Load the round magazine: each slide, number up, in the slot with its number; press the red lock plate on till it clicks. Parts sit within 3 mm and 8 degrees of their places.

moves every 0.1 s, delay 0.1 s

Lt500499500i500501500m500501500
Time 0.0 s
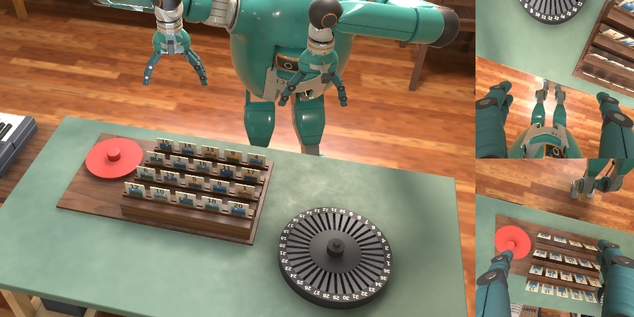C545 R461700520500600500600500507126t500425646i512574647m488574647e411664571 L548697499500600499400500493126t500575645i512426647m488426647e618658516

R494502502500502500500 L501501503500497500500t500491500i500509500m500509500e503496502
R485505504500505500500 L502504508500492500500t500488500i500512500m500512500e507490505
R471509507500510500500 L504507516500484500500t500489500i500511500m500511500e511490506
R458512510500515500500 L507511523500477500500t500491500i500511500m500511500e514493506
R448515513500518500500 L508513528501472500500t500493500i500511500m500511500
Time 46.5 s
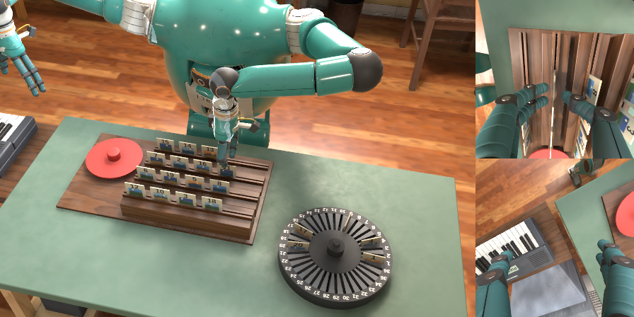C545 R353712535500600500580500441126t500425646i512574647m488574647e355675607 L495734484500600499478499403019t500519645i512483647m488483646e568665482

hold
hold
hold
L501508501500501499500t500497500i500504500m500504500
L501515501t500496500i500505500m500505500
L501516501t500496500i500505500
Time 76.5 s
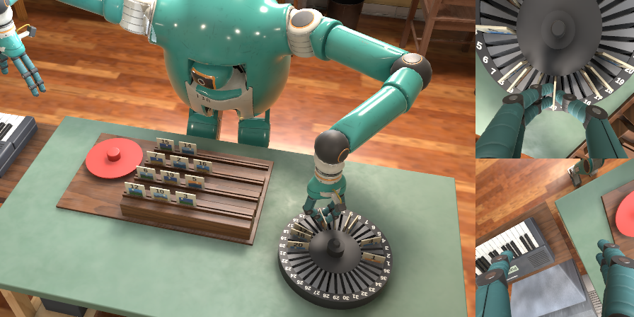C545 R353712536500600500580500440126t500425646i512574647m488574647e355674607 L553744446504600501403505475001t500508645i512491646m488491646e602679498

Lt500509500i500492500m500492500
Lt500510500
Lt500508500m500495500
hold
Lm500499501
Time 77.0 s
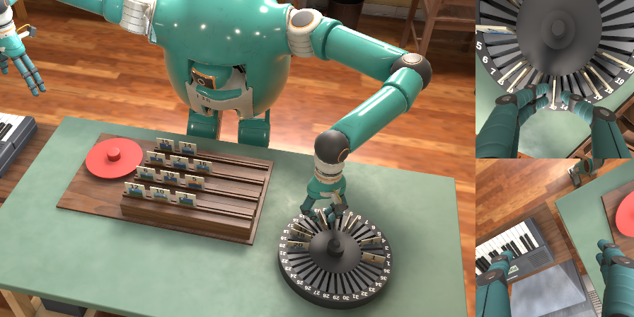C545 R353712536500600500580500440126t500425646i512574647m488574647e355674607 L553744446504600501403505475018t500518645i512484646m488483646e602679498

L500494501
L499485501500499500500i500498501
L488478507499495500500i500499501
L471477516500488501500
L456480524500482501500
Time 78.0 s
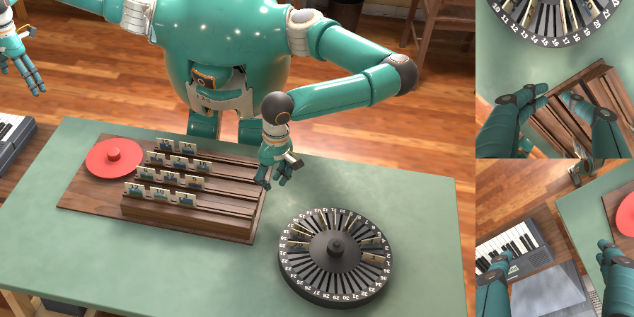C545 R353712536500600501580500440126t500425646i512574647m488574647e355675607 L517732466502600501428502430020t500519645i512482647m488482647e587674488

L442500532499475501500
L442500533500475501500e454495482
L444500532500476501500
L447500530499477501500
L457502525499481501500
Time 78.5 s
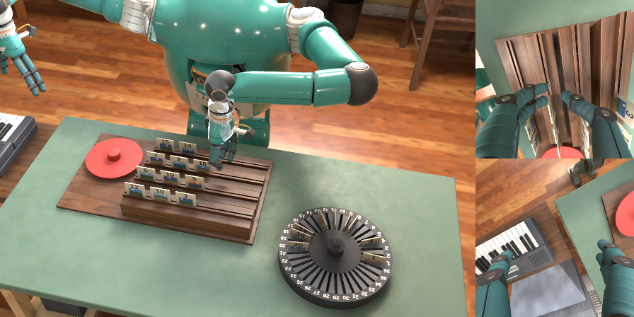C545 R353712535500600500580500441126t500425646i512574647m488574647e355674607 L490732481501600499461500408020t500519645i512482647m488482647e567672480

L471502516500487501500
L485503509500493501500
L495502503
hold
hold
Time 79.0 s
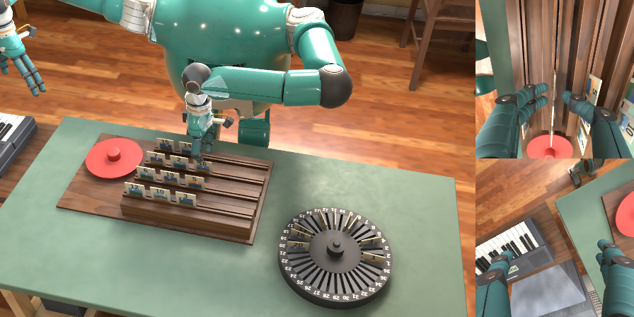C545 R353712535500600500580500441126t500425646i512574647m488574647e355674607 L479733488500600498478498403020t500519645i512482647m488482647e553673477

hold
hold
L501508500t500496501i500506500m500506500
L501515500501500500500
L501517501t500496500i500506499
L501513500t500494500i500506500m500506500
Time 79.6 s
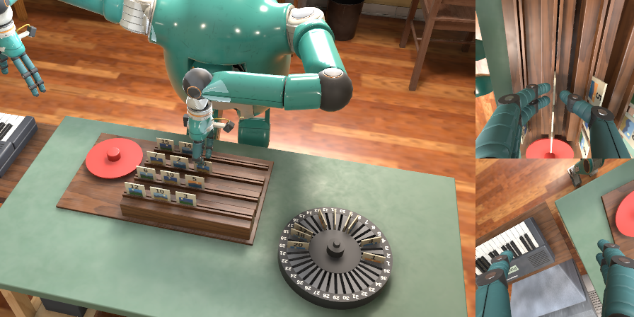C545 R353712536500600500580500441126t500425646i512574647m488574647e355674607 L479737487500600499477499403012t500516646i512486647m488486647e553675477

L500507500t500494500i500506500m500506500
Li500505500m500506500
Lt500494500i500506500m500506500
L500498500t500493497i500505498m500505498
L501490499t500481490i500514493m500514493
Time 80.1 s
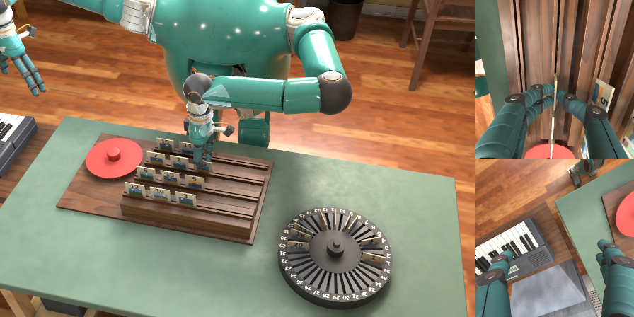C545 R353712536500600500580500441126t500425646i512574647m488574647e355674607 L479740488500600499477499403000t500510646i512492647m488492648e553677477

L504480497500501500500t500471480i500523486m500523486
L518476486501505502500t500469478i500525485m500525485
L534479475502509503500t500469479i500526485m500526485
L547486465503512504500
L553493461503513504500t500470480e556501516
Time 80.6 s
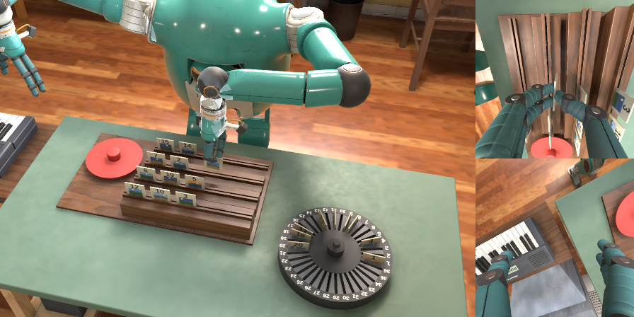C545 R353712536500600500580500441126t500425646i512574647m488574647e355674607 L489730480497600501468500405000t500507645i512494646m488494646e563673479

L556497458503514504500
L556499458503514504500
L556500458504514504500
L556501459504515503500
L556501458504515503500
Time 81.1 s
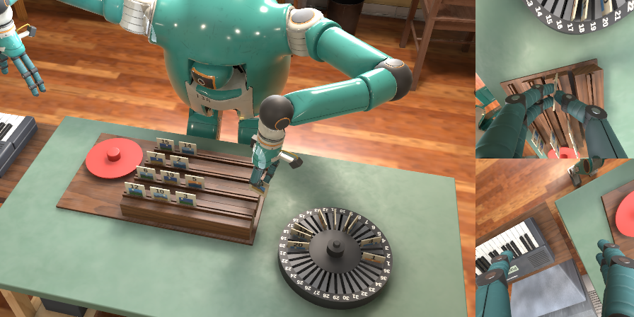C545 R353712536500600500580500440126t500425646i512574647m488574647e355674607 L519729458490599511446503416000t500507645i512494646m488494646e588676488

L554501460504514503500
L547501465503512502500
L537502473502510501500
L523503483501507501500
L512504491501504500500
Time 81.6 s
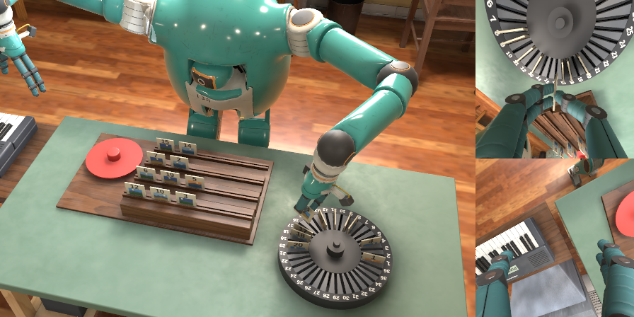C545 R353712535500600500580500440126t500425646i512574647m488574647e355674607 L544729441488597520428505430000t500507645i512494646m488494646e593679490

hold
hold
L500500500
hold
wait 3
L500508500
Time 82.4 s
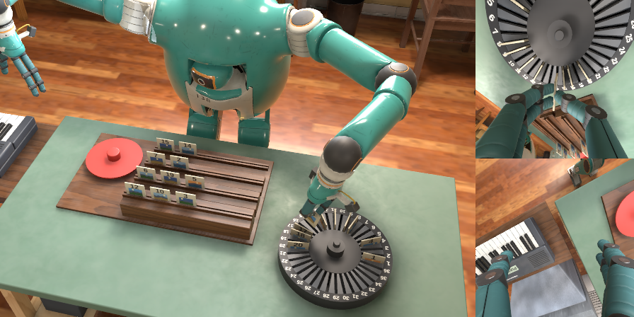C545 R353712536500600500580500441126t500425646i512574647m488574647e355674607 L545730439489597520427506432000t500507645i512494646m488494646e592680490

L500516500499499500500e503502502
L500518500
L501513500
L501510500499500499500
L501507499498500498500
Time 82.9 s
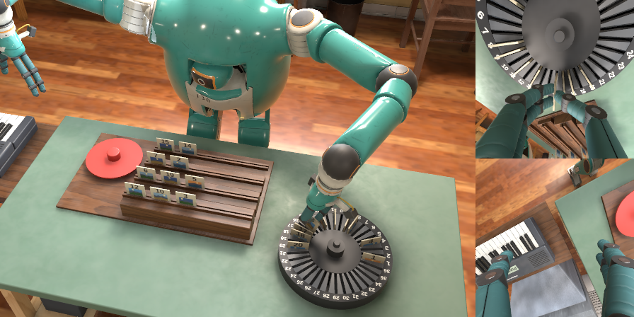C545 R353712536500600500580500441126t500425646i512574647m488574647e355674607 L546737439489597519428505431000t500507645i512494646m488494646e593681490

L499507501495500495500
L496507504492500493500
L495507505490500491500
L495506505490500491500
L496504503494500495500
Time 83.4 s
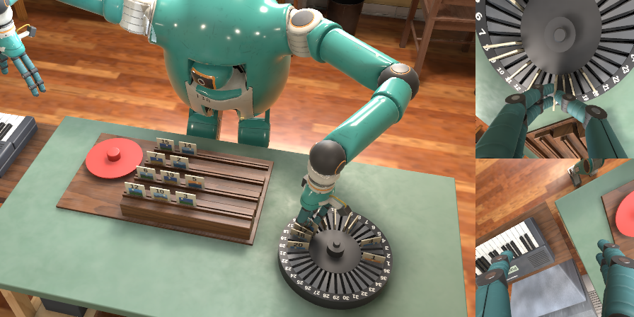C545 R353712536500600500580500441126t500425646i512574647m488574647e355674607 L545741440499600509428505431000t500507645i512494646m488494646e594681491

L498501501498500498500
hold
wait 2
Lt500484491i500514493m500514493
Lt500499500i500501500m500501500
Lt500501500i500499500m500499500
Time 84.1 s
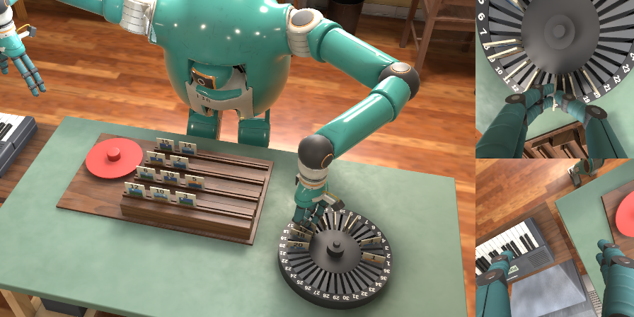C545 R353712536500600500580500441126t500425646i512574647m488574647e355674607 L544742441504600503428505430000t500507645i512493646m488493647e594680491

Lt500502500i500497500m500497500
Lt500503499i500497499m500497499
Lt500508499i500492499m500491499
Lt500509500i500491500m500491500
Li500493501
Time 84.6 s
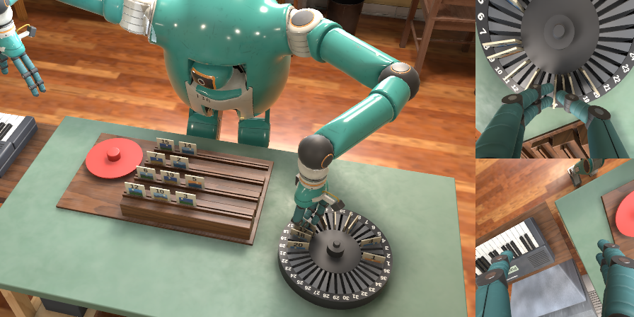C545 R353712536500600500580500441126t500425646i512574647m488574647e355674607 L544742441504600503428505430006t500512645i512489646m488489646e594680491

Lt500507502m500497501
Lt500507502i500499500m500499500
L499495500t500506502
L498485501500499500500t500506502
L487476506500496500500t500501501
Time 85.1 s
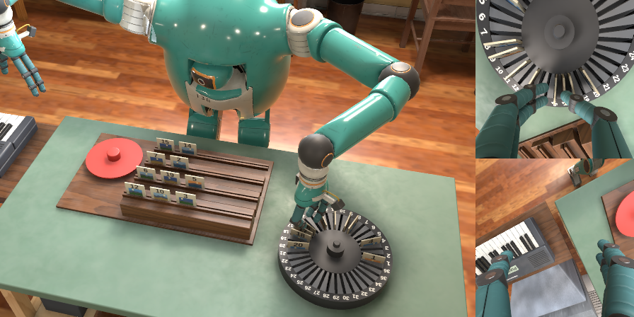C545 R353712536500600500580500441126t500425646i512574647m488574647e355674607 L544741441504600503428505430020t500519645i512483647m488482647e594680491

L468473514500492501500t500498500
L450477521499489501500
L441485524499487501500
L437492527499485501500e467495483
L437496527499485501500e462494483
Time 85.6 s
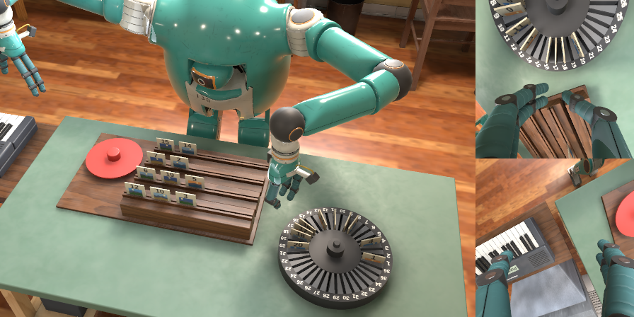C545 R353712536500600500580500440126t500425646i512574647m488574647e355674607 L521729450502600502442503418020t500519646i512483646m488482647e583675485

L437498528499485501500e459496484
L437499528499485501500e454498485
L438500526499485501500e453498488
L440501525499485501500e451498491
L451501521499488501500e458497495
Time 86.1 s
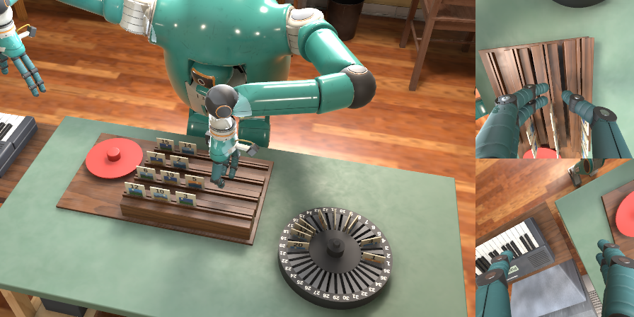C545 R353712536500600501580500441126t500425646i512574647m488574647e355674607 L491728463501600500464500407020t500519646i512483646m488482647e563674479

L468503515500492501500
L483502508500496501500
L494501503
hold
hold
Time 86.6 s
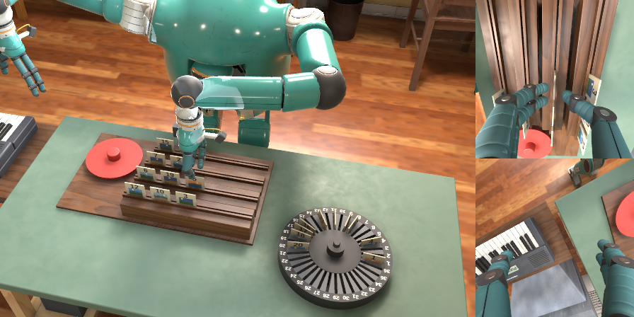C545 R353712535500600501580500441126t500425646i512574647m488574647e355674607 L475729470500600499477499403020t500519646i512483646m488482647e549673477

hold
hold
L500508500500499500500t500494499i500505500m500505500
L501516500
L501518500t500494500m500505500
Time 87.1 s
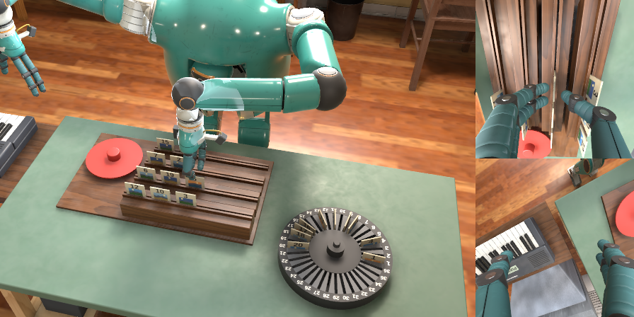C545 R353712536500600500580500441126t500425646i512574647m488574647e355674607 L475732470500600499478499403013t500516645i512486647m488485647e550675477

L500514500t500495500i500505500m500505500
L500508501t500496500i500505500m500505500
Lt500495500i500505500m500505500
Lt500495500i500505500m500505500
L500498499t500495500i500505500m500505500
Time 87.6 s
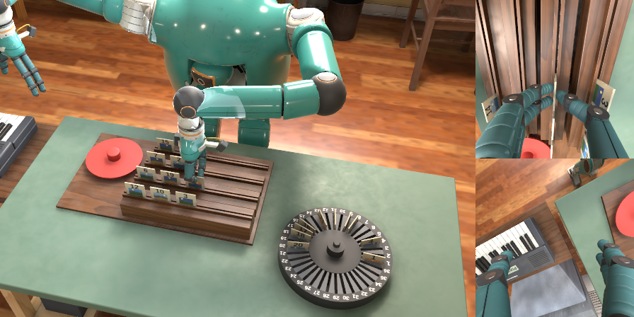C545 R353712536500600500580500441126t500425646i512574647m488574647e355674607 L475736470500600499478499403002t500510646i512491647m488491647e550677477

L500492499t500494497i500505498m500505498
L502486499t500482490i500514493m500514493
L512484496500498501500t500472480i500523486m500523486
L525487491501495501500t500470478i500524485m500524485
L542492485502493502500t500470479i500525485m500525485
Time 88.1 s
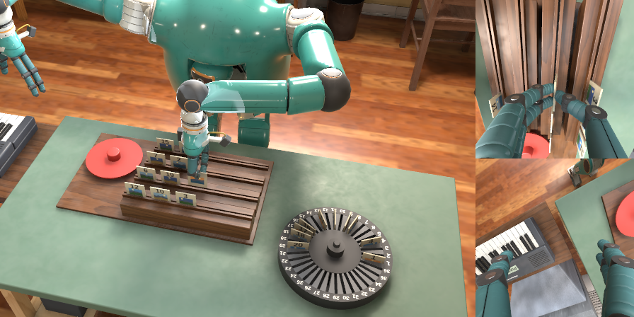C545 R353712536500600500580500441126t500425646i512574647m488574647e355674607 L479730469499600499480499402000t500507644i512493646m488493646e552675477

L554496482502491503500i500525486m500525486
L560498480501490504500t500471481
L561500479501490504500
L561500479501489503500
L561501480502489503500e546498525
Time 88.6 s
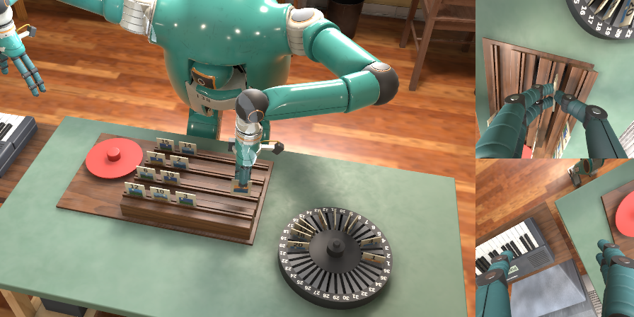C545 R353712536500600500580500441126t500425646i512574647m488574647e355674607 L508729459492600501497501400000t500507644i512493646m488493646e579675484

L561500480501490503500e542497527
L562500479501490503500e538498528
L561500479501489503500e533499527
L560500479500489504500e528499526
L560501480500490504500e524498525
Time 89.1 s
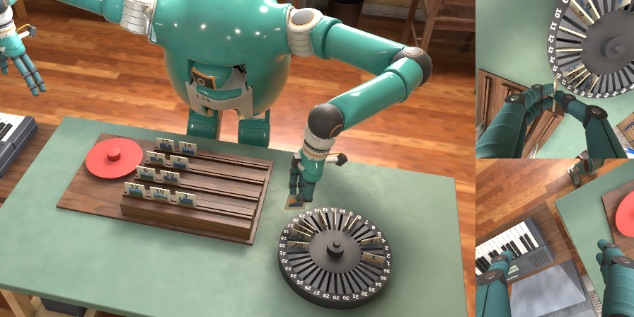C545 R353712536500600500580500441126t500425646i512574647m488574647e355674607 L541729448485599501517503402000t500507644i512493646m488493646e601674498

L561500480500490503500
L560501480500490503500
L557501481499490503500
L548500484499491502500
L537501488500493502500
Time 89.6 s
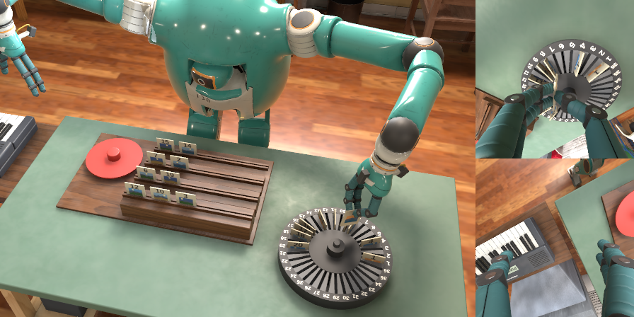C545 R353712535500600500580500441126t500425646i512574647m488574647e355674607 L572729438478598497535505406000t500507644i512493646m488493646e611674508

L523503493500496501500
L512504496
hold
L500501500
hold
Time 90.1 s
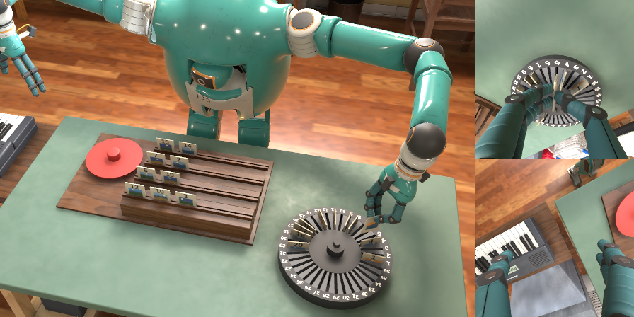C545 R353712536500600500580500440126t500425646i512574647m488574647e355674607 L581730435477597496539506408000t500507644i512493646m488493646e612675509

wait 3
L500500500
hold
hold
L500509500500499501500
L499517500501498501500
L499517500
L500512500
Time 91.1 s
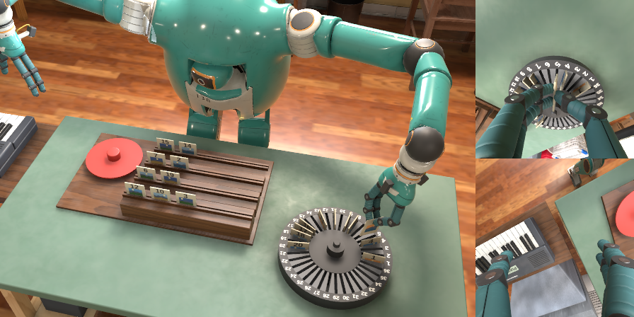C545 R353712536500600500580500441126t500425646i512574647m488574647e355674607 L581734435477597496540506409000t500507644i512493646m488493646e612676509

L502510501500500499500
L502508501501500497500
L498506499503500493500
L495507497505500489500
L493507497505500487500i500526485
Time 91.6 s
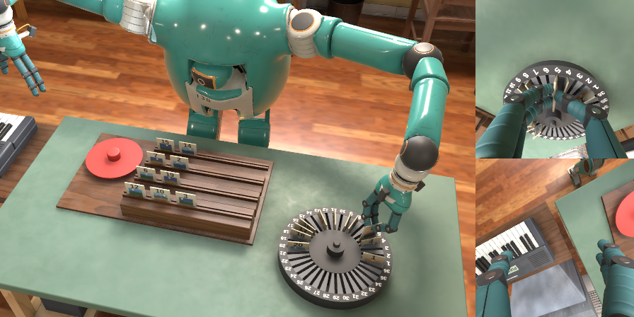C545 R353712536500600500580500441126t500425646i512574647m488574647e355674607 L581739435481598499541506409000t500507644i512493646m488493646e611678508

L493507497505500488500
L496503498503500492500
L499501499
hold
hold
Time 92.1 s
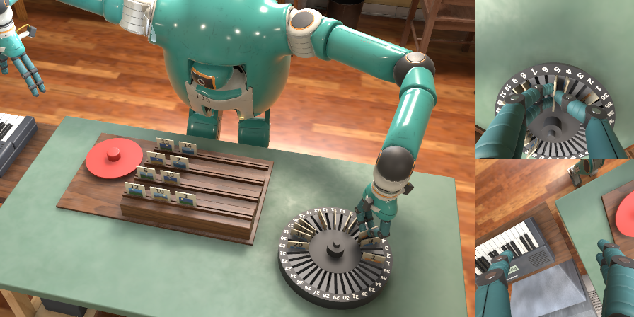C545 R353712535500600500580500441126t500425646i512574647m488574647e355674607 L579741434498600505542506409000t500507644i512493646m488493646e605679501

Lt500485492i500514493m500514493
Lt500500501i500501500m500501500
Lt500501500i500499500m500499500
Lt500502500i500497500m500497500
Lt500503499i500496500m500496500
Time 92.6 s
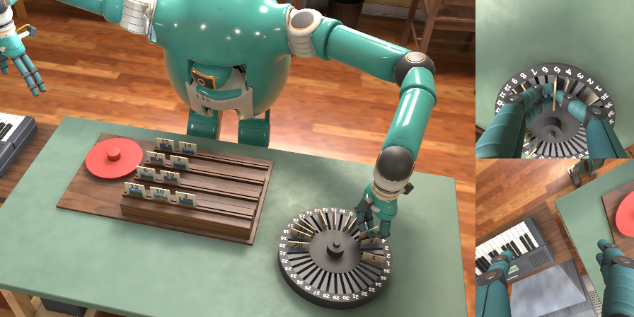C545 R353712536500600500580500441126t500425646i512574647m488574647e355674607 L579741434498600505542506409000t500509645i512492647m488491647e605679501

Lt500508500i500492500m500492500
Lt500509500i500492500m500492500
Lt500507501i500494500m500494500
Lt500506501
Lt500506502
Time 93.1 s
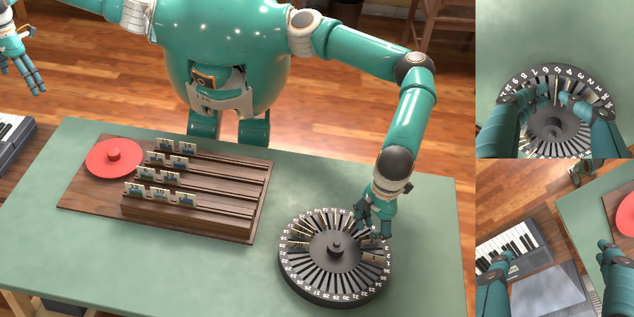C545 R353712536500600500580500441126t500425646i512574647m488574647e355674607 L579741434498600505542506409015t500515644i512483647m488483647e605679501

L500495499t500507502
L499485500t500506502
L488475502500502500500t500502501
L470468505500505500500t500499500e494487496
L454471508500508500500t500498499e490488492
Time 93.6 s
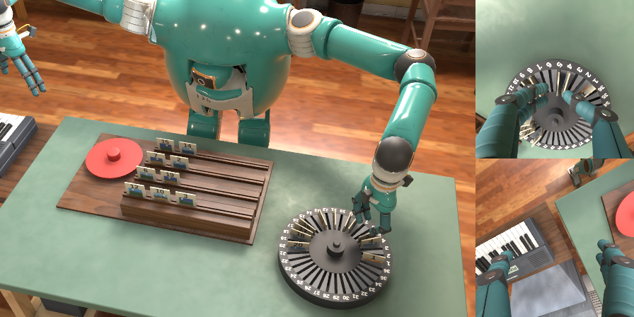C545 R353712536500600500580500441126t500425646i512574647m488574647e355674607 L575734434498600505540505409022t500521646i512483647m488482647e605677501

L444479509499510500500t500498499e486492488
L438486510499511500500e481495484
L437491511499511500500e477496481
L436495512499511500500
L436497512500511500500
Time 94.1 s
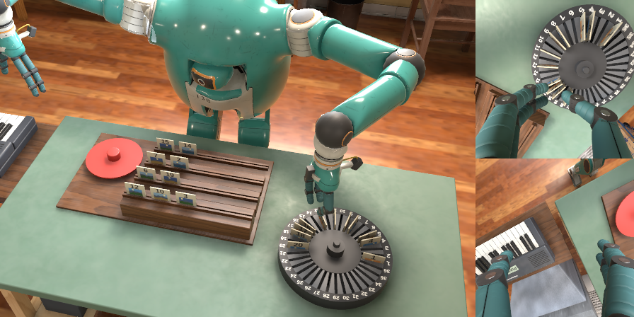C545 R353712536500600501580500441126t500425646i512574647m488574647e355675607 L544725440499600503522503403020t500519645i512483647m488482647e596673494

L436498511499511500500
L436499511499512500500
L437500512499512501500
L436500512499511501500
L436500511499511501500
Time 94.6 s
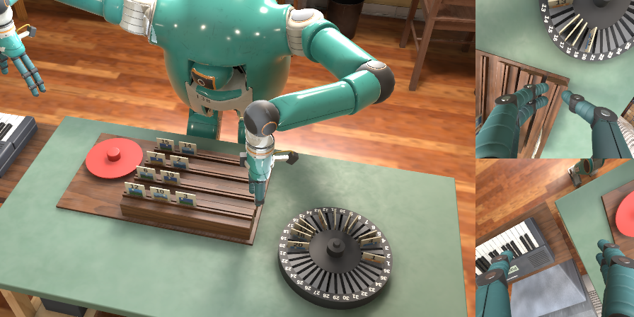C545 R353712535500600501580500441126t500425646i512574647m488574647e355675607 L510724446500600501501501400020t500519645i512483647m488482647e577674483

L436500511499511500500e449497489
L439500511499511500500
L442500511499510501500
L454502509499508501500
L469502506499506501500
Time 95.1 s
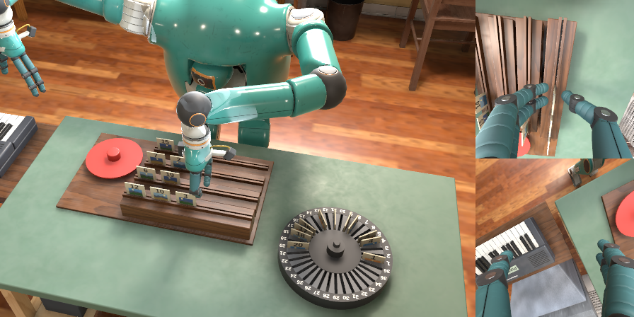C545 R353712536500600501580500441126t500425646i512574647m488574647e355674607 L475724452500600500480500402020t500519645i512483647m488482647e545673477

L484503503
hold
hold
hold
hold
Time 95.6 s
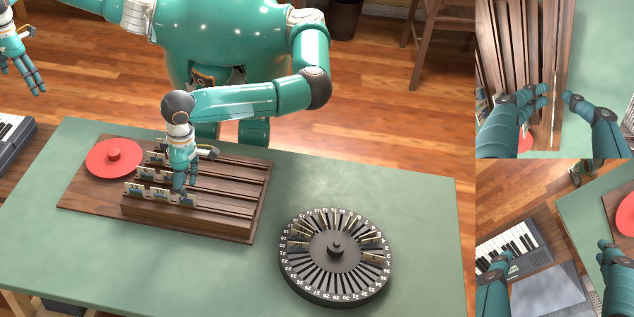C545 R353712536500600500580500441126t500425646i512574647m488574647e355674607 L471725453500600499478499403020t500519645i512483647m488482647e542674477

hold
L499508500499501500500t500496500i500505500m500505500
L499516500
L500517500t500496500i500505500m500505500
L500513500t500496500i500505500m500505500
L500507500t500496500i500505500m500505500
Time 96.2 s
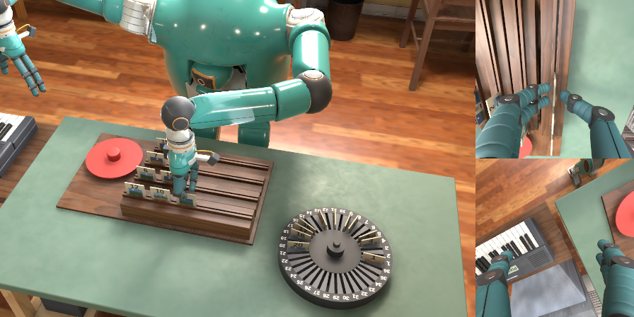C545 R353712535500600500580500441126t500425646i512574647m488574647e355674607 L471730452500600499477499403011t500515645i512487647m488487647e542677477

L500503500t500496500i500505500m500505500
Lt500496500i500505500m500505500
L500499500t500496500i500505500m500505500
L500492500t500496500m500504500
L502486499t500489495i500509496m500509496
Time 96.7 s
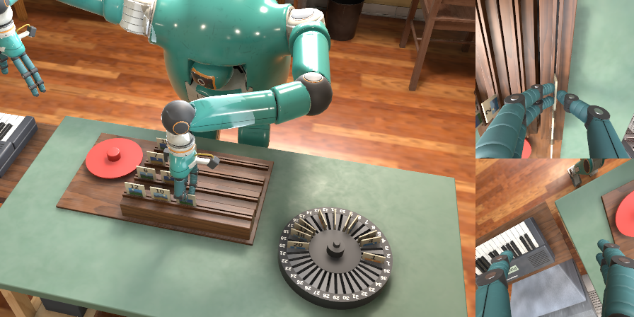C545 R353712536500600500580500441126t500425646i512574647m488574647e355674607 L471731453500600499477499403001t500511646i512493647m488493647e542677477

L513486497500499500500t500477487i500518490m500518490
L526490493501498501500t500469478i500525484m500525484
L543495489502497502500t500470479m500524485
L556498486502496503500t500470480i500525485m500525485
L563500485502495503500
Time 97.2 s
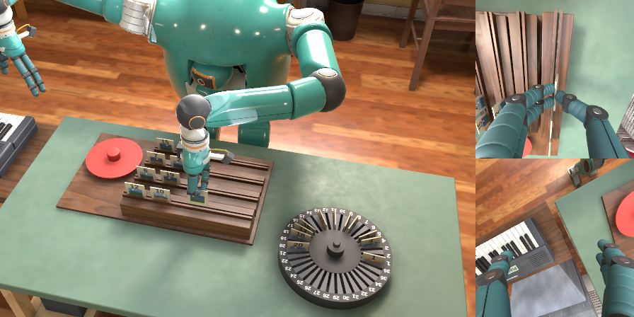C545 R353712536500600500580500441126t500425646i512574647m488574647e355674607 L482726450498600500480499402000t500508644i512494646m488494646e552675477

L564500484502495504500i500526485
L564500484502495504500
L565500484502495503500
L565500484502496503500e542497520
L564500485502496503500e536496520
